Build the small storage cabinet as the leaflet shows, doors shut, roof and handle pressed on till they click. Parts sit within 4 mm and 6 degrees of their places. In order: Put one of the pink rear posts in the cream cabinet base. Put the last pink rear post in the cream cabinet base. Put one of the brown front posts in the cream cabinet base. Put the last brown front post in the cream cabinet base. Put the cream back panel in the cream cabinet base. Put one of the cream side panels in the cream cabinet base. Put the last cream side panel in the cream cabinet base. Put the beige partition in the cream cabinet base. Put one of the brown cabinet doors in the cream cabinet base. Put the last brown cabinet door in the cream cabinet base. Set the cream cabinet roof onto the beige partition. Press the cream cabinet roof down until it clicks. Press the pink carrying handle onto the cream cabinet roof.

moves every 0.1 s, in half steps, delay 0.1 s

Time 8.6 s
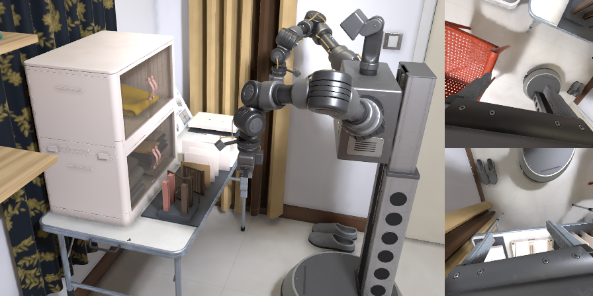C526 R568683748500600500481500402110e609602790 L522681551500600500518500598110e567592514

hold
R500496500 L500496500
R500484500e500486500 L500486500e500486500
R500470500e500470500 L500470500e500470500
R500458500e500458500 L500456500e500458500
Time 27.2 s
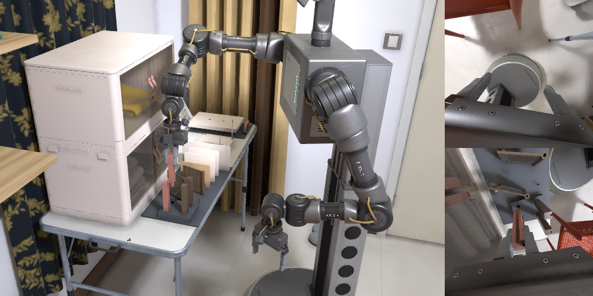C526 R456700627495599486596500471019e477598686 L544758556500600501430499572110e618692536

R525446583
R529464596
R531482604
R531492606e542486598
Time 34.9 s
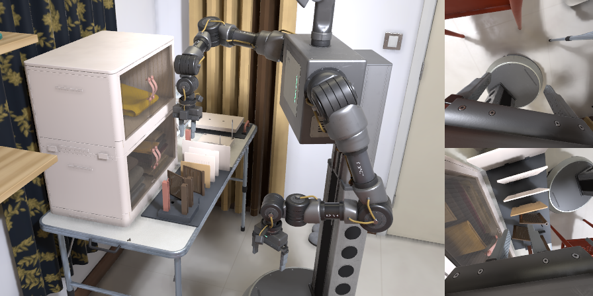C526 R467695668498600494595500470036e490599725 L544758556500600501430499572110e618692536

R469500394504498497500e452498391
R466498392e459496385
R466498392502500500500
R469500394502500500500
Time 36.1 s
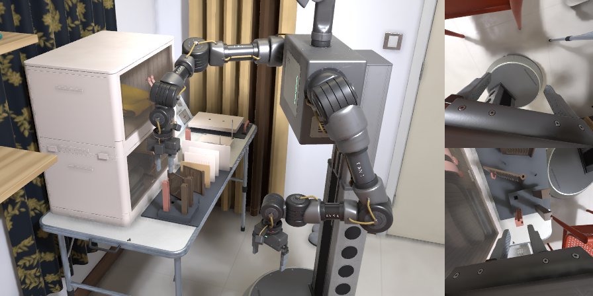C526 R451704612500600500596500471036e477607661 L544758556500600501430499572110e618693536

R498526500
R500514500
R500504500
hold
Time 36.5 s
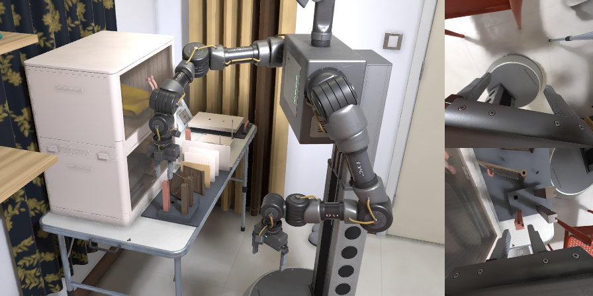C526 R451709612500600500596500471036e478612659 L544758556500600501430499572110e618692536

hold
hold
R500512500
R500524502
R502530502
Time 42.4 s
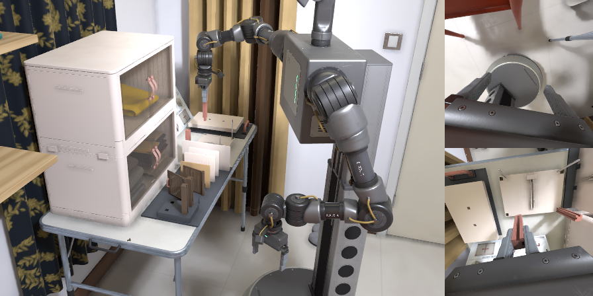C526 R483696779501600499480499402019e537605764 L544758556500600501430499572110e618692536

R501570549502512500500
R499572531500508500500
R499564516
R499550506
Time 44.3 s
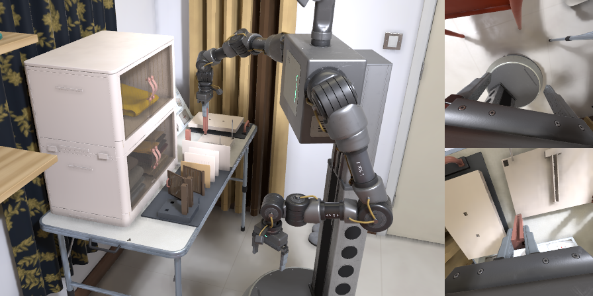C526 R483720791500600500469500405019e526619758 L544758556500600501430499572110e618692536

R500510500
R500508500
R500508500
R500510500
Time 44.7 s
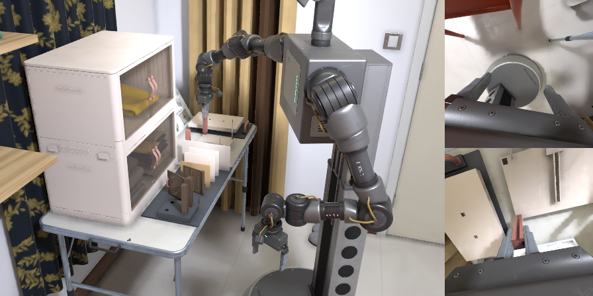C526 R482722791500600500469500405019e525620758 L544758556500600501430499572110e618692536

R500510500
R500510500
R500510500
R500510498
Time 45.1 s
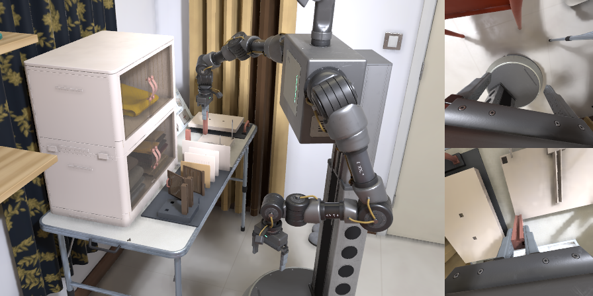C526 R482725791500600500469500405019e524622757 L544758556500600501430499572110e618692536

R502510500
hold
R500500500
hold
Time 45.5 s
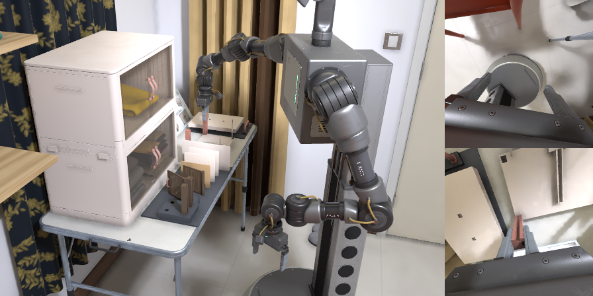C526 R482725791500600501469500405019e524623757 L544759556500600501430499572110e618692536

hold
hold
hold
hold
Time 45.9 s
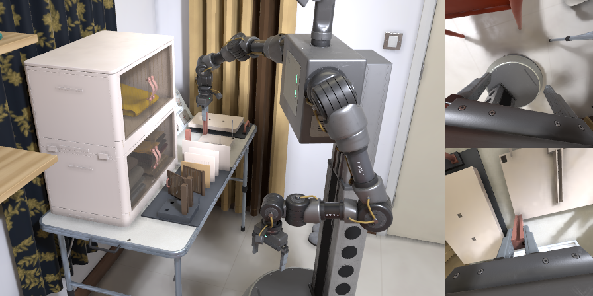C526 R482725791500600500469500405019e524623757 L544758556500600501430499572110e618692536

R502500500500500500514
hold
hold
hold
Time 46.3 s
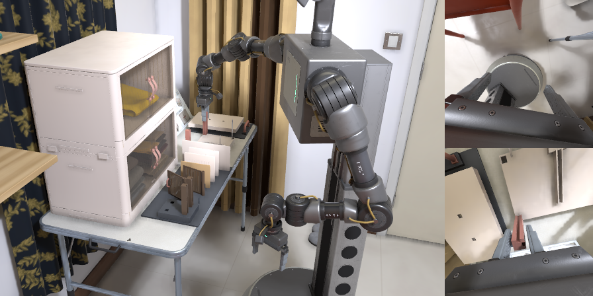C526 R483726791500600500469500405033e524622757 L544758556500600501430499572110e618692536

R500492500
R500472500
R500446500
R499426496500498500500
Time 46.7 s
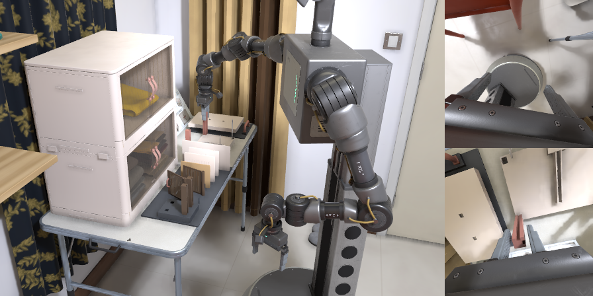C526 R483723791500600500469500405033e525621758 L544758556500600501430499572110e618692536

R500416488500496500500
R498412476500494500500
R497416460500490500500
R497430438500484500500
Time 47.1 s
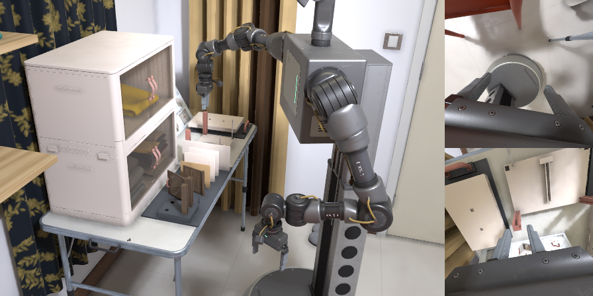C526 R482707789500600501471501404033e532611762 L544758556500600501430499572110e618692536

R496450419500478498500
R493468404498474498500
R491482396498472498500e504486499
R490490390500472500500
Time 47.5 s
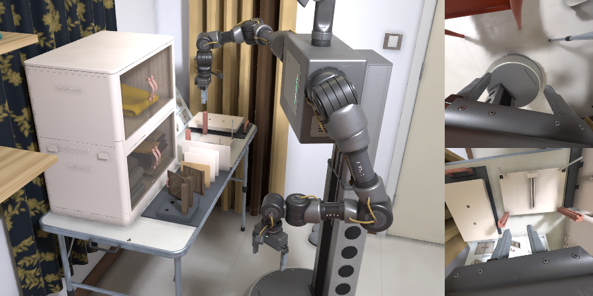C526 R482695773500600501485501401033e538606765 L544758556500600501430499572110e618692536

R492492388500472500503
R494494387498470498500
R492494388498470498500
R492496390498472500500
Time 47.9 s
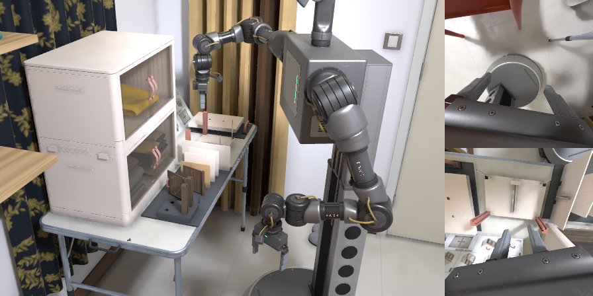C526 R480693750500600501506501400036e535605764 L544758556500600501430499572110e618692536

R492496388498470500500e451490474
R493496392500470498500e442486472
R490496390500470498500e435488465
R492498388498472500500e433486457
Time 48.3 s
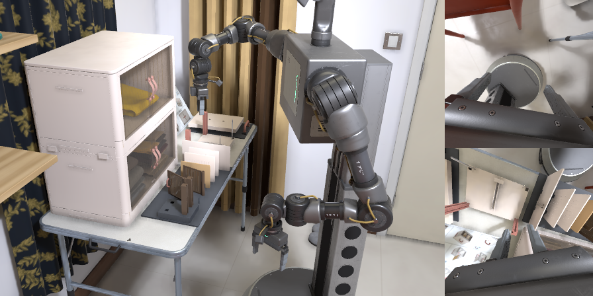C526 R479692727500600501527501404036e525603759 L544758556500600501430499572110e618692536

R492496390498472500500e430476452
R494494389500470498500
R492496390500470498500
R492500390500472500500
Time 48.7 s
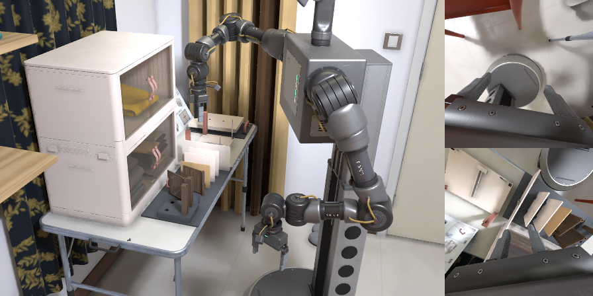C526 R477691704500600501547501412036e511599749 L544758556500600501430499572110e618692536

R490498390498472500500
R493498392498470500500e435492422
R492498390500470500500e433490410
R492498390500472500500e438492405
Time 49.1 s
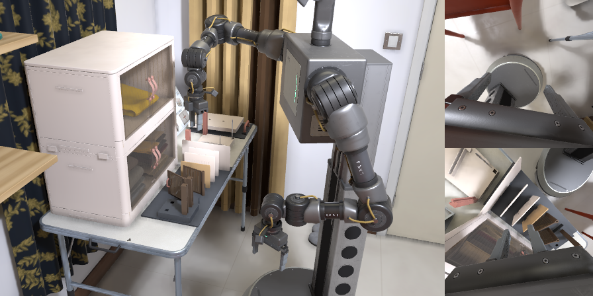C526 R476691681500600500564500423036e496598733 L544758556500600501430499572110e618692536

R492500388500472500500
R493500392500470500500
R493498392498470500500
R495500391498472498500
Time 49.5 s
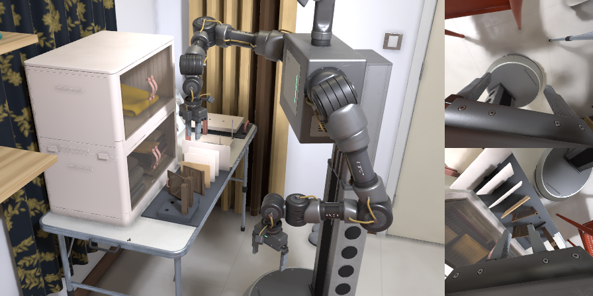C526 R474691658500600501579501439036e484598712 L544758556500600501430499572110e618692536

R495504391498472500500e472484389
R493510396500472500500e478480388
R493518402500474500500e484500399
R493534416500478500500e489524415
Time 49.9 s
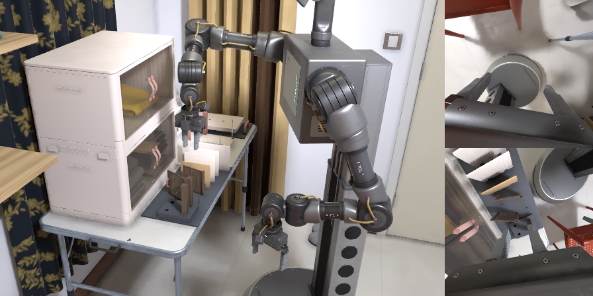C526 R473692636500600501590500457036e478596690 L544758556500600501430499572110e618692536

R495550436500482500500e493534428
R497560458498488500500e496552456
R499558474498492500500e497554474
R500550488e499546486
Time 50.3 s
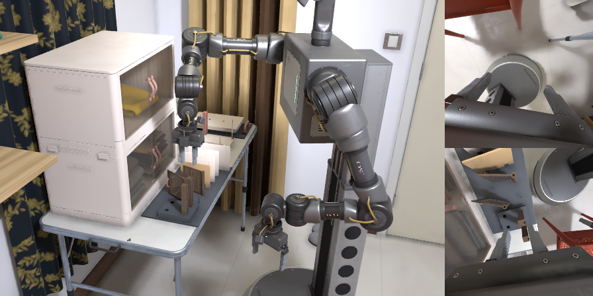C526 R472701621501600501595500469036e476603674 L544758556500600501430499572110e618692536

R499536494
R500520498
R500508500
hold
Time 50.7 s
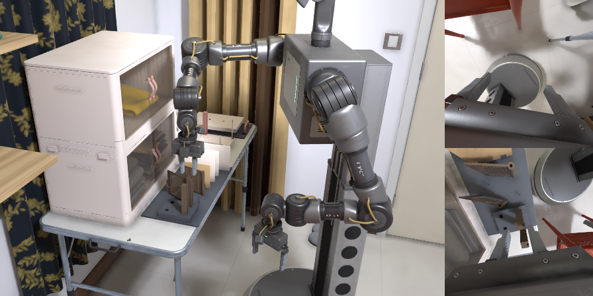C526 R472709619500600500596500471036e476610672 L544758556500600501430499572110e618692536

hold
hold
R502520502500500502500
R507540503500498502500
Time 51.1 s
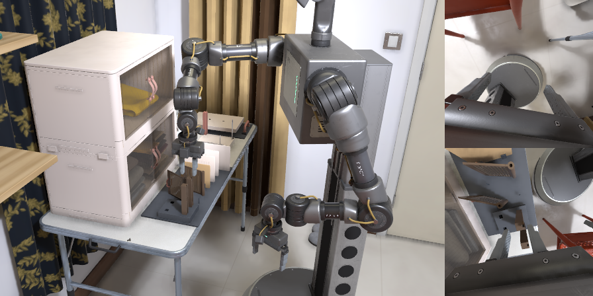C526 R472710619500600500596500470036e476610672 L544758556500600501430499572110e618692536

R507554503
R502554502
R500548500
R500534500500500500464
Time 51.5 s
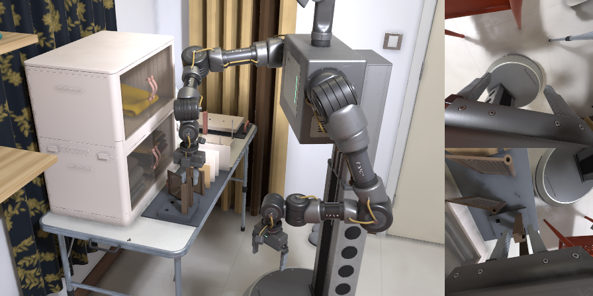C526 R473721620500600500596500471036e477618671 L544758556500600501430499572110e618692536

R500518500
hold
hold
R500496500
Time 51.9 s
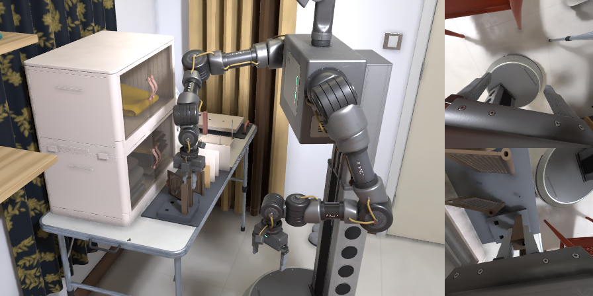C526 R473724620500600500596500471020e478621670 L544758556500600501430499572110e618692536

R500476500
R500450500e495460507
R500426500e494444509
R500414500e496432511
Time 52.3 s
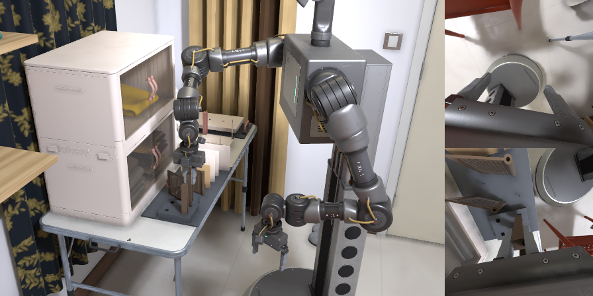C526 R473717620500600500596500471019e477618671 L544758556500600501430499572110e618692536

R501404504500498500500 Le500500500
R501398508500494500500
R504402520500484500500
R504410532500472500500e507424539
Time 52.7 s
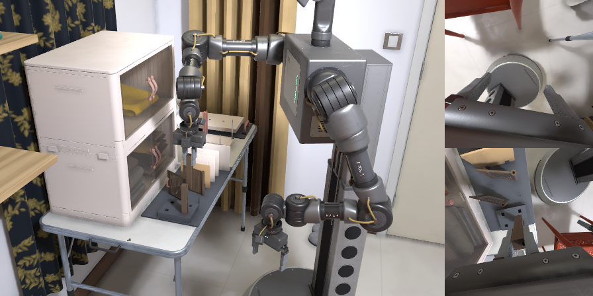C526 R473697621499600500597501474019e476603675 L544759556500600501430499572110e618692536

R505432548502460498500e510434545
R504452558502452498500
R506470566500446500500
R506486570500444500500
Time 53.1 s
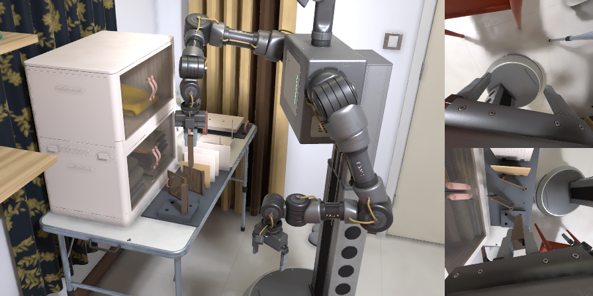C526 R474684631499600500600501504019e478590685 L544758556500600501430499572110e618692536

R506496570502442500500
R504498570502442500500
R504498570502442500500
R507500572500440500500e522492565
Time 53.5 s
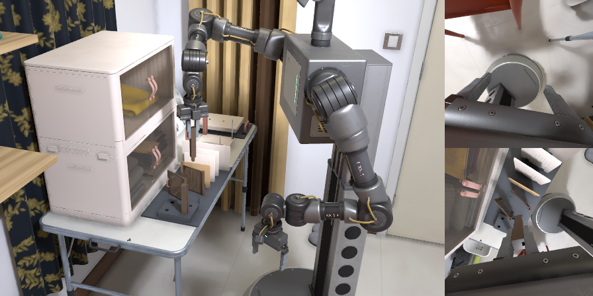C526 R475683646499600500589501545019e481587698 L544758556500600501430499572110e618692536

R508502570500442500500e523492563
R510502569500442500500e527490560
R512502567502442500500e527496560
R514502567502442500500e529500560
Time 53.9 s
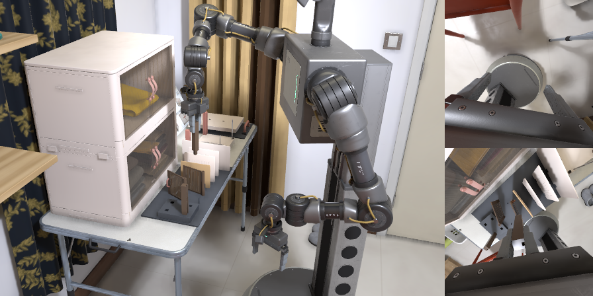C526 R477683661499600500563501578019e486585712 L544759556500600501430499572110e618692536

R516504568502440500500e531502561
R516504568500440500500e535504561
R518504568500440500500e539502560
R520506567500440500500
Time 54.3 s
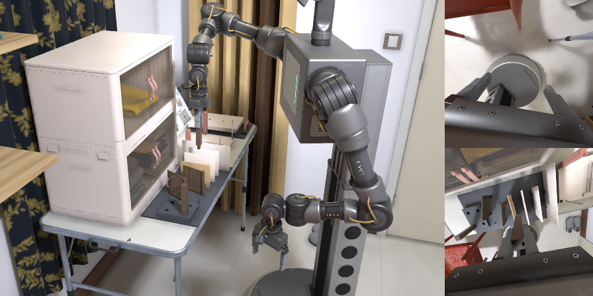C526 R480684675499600500525500597019e493586725 L544758556500600501430499572110e618692536

R522506565502442500500
R524506565502442500500
R526508566502440500500
R526508564500440500500
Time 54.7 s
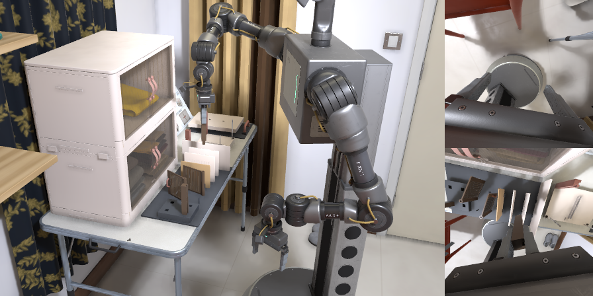C526 R485685689500600500483500599019e502587737 L544758556500600501430499572110e618692536

R528510564500440500500
R530510564500442500500e561528556
R530510564502442500500
R532512563502442500500
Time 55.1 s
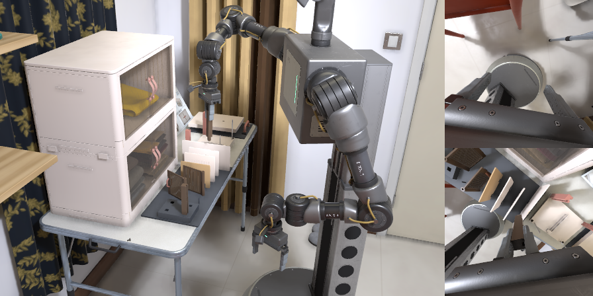C526 R490687702499600500444500583019e513591750 L544758556500600501430499572110e618692536

R531518561502442500500
R529524560500442500500
R526538556500448500500
R523554551500454500500
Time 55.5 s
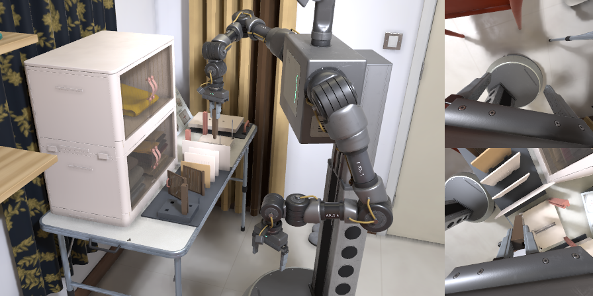C526 R496692715499600500415499553019e527597759 L544758556500600501430499572110e618692536

R517568538502464500500e529544515 Le498500500
R513578526502476500500e514548510
R506576513500486500500
R501570506
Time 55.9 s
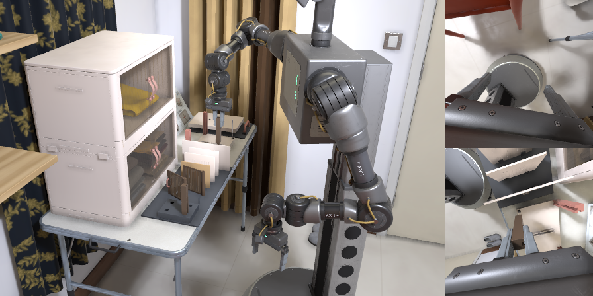C526 R500707722500600500405500533019e533606763 L544759556500600501430499572110e618692536

R500554502
R500540500e495524497
R500522498e500520498
R500512500
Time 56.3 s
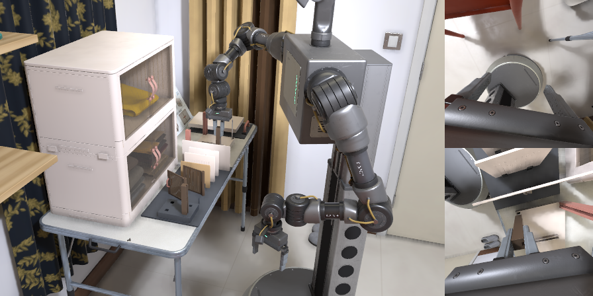C526 R500717723500600500405500531019e531612762 L544758556500600501430499572110e619692536

hold
hold
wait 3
R499502496500498500500
R499506494
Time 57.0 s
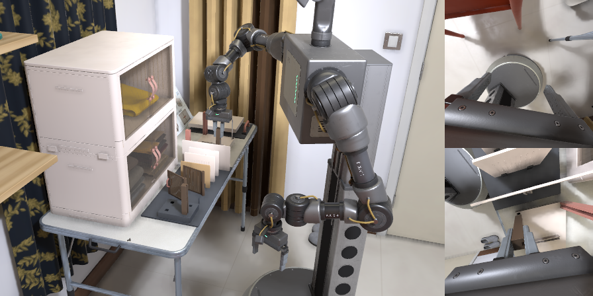C526 R500718723500600500405500531019e531613762 L544758556500600501430499572110e618692536

R499510496
R500510498
R500510498
R500510500
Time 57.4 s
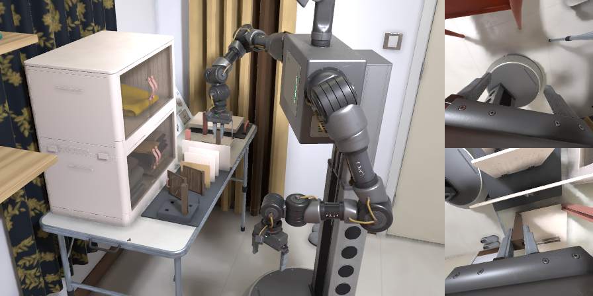C526 R500720722500600500405500530019e530614761 L544758556500600501430499572110e618692536

R500510500
R500508500
R500508500
R500510500
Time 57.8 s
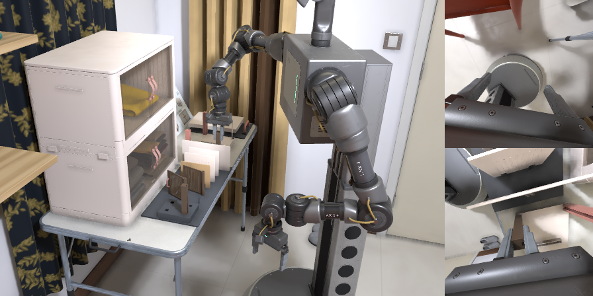C526 R500722722500600500405500530019e529615761 L544758556500600501430499572110e618692536

R500510500
R500510498
R500510498
R500510500
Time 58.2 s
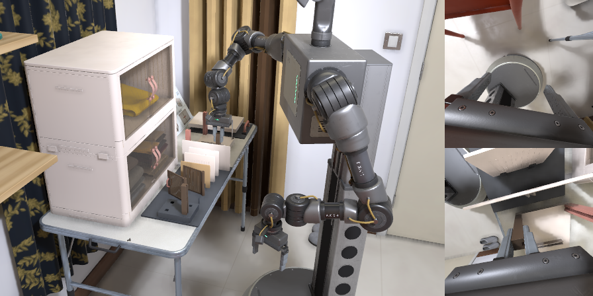C526 R500724722500600500405500530019e529616760 L544758556500600501430499572110e618692536

R500510500
R500510500
R500500500
hold
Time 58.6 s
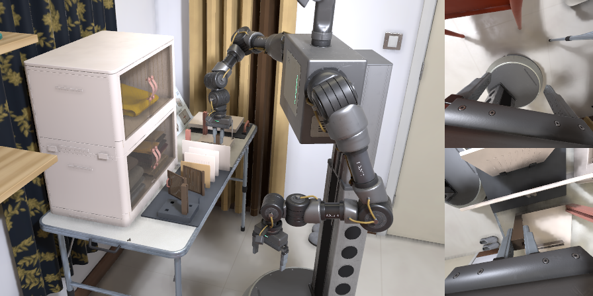C526 R500726722500600500405500530019e528616760 L544758556500600501430499572110e618692536

hold
hold
hold
hold
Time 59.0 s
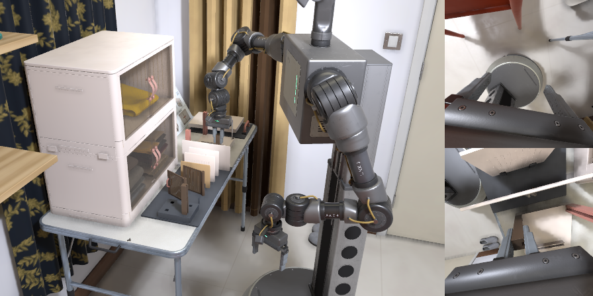C526 R500726722500600500405500530019e528616760 L544758556500600501430499572110e618692536

R500500498500500500514
hold
hold
hold
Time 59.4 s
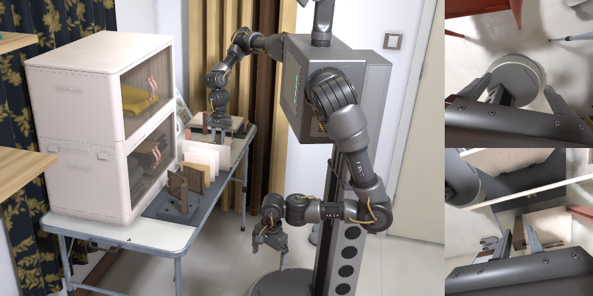C526 R500726722500600500405500530033e528617760 L544758556500600501430499572110e618692536

R500494500
R500472500
R499448496
R496432487
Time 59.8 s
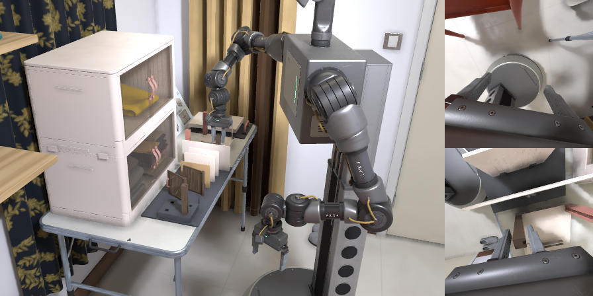C526 R500723722500600500405500530033e529616760 L544758556500600501430499572110e618692536

R493428473
R487432451
R482444432
R474460413e416478452
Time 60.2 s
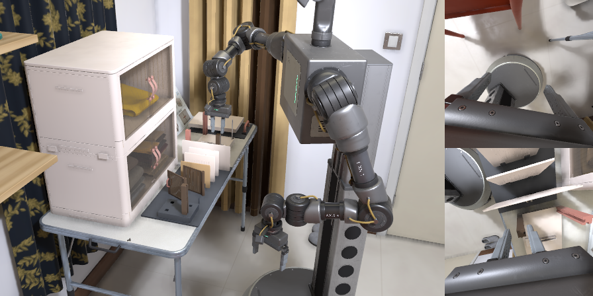C526 R498709716499600500405499530033e528610760 L544758556500600501430499572110e618692536

R472474401500500498503
R471484393
R472488389
R473492393
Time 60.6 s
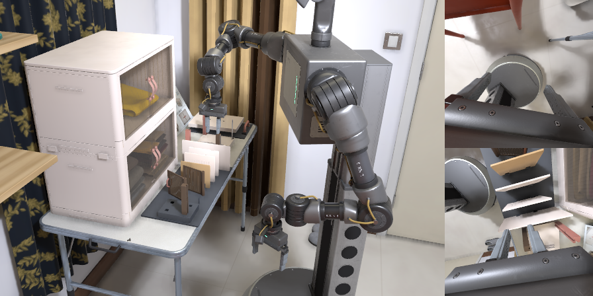C526 R493703697500600500405500530036e510607748 L544758556500600501430499572110e618693536

R470490392500498500500
R470492392
R473492393e433494400
R472494391e439494397
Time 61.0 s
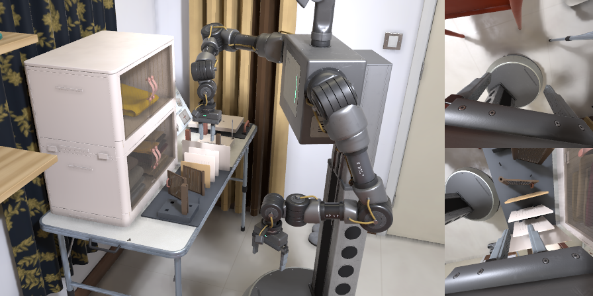C526 R487701674500600500404500529036e492607729 L544758556500600501430499572110e618693536

R471494393e449494397
R472496391e455498396
R471496393e464488393
R471498393e470478392
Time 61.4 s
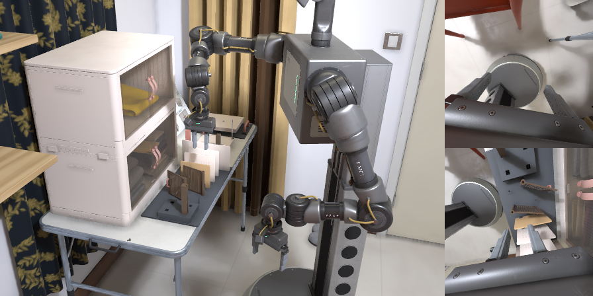C526 R481700652500600500404500530036e481606706 L544759556500600501430499572110e618692536

R470498392e478482388
R470500392
R473500395
R474506401
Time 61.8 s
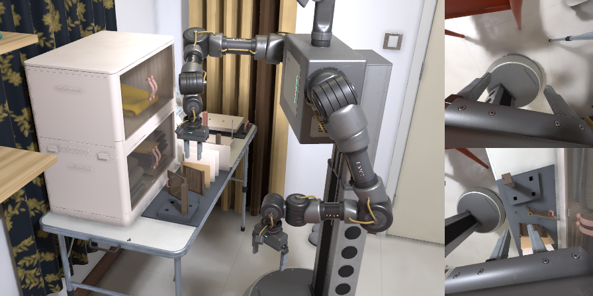C526 R475699629500600501404500529036e477603683 L544758556500600501430499572110e618692536

R476514409
R479526429
R487536450
R493538473
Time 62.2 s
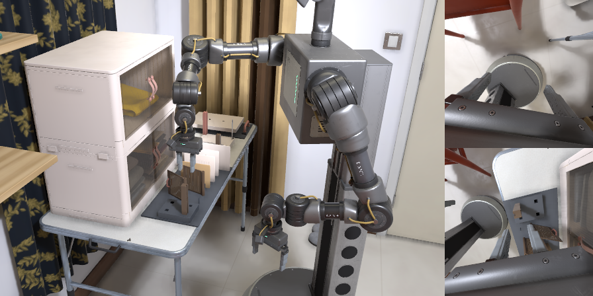C526 R471702610500600501404500529036e477607664 L544758556500600501430499572110e618692536

R496530489
R497520496
R500510498
R500504500
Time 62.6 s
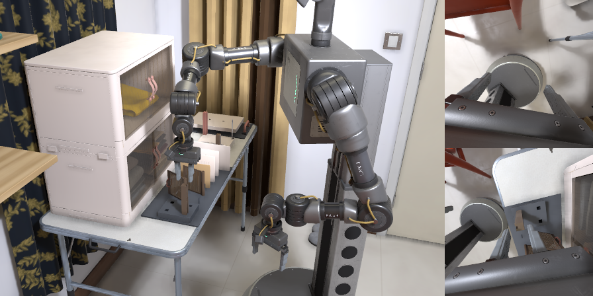C526 R470709606500600500404500529036e478612659 L544758556500600501430499572110e618692536

hold
hold
R500502500
R500512500500498500500
R500522502
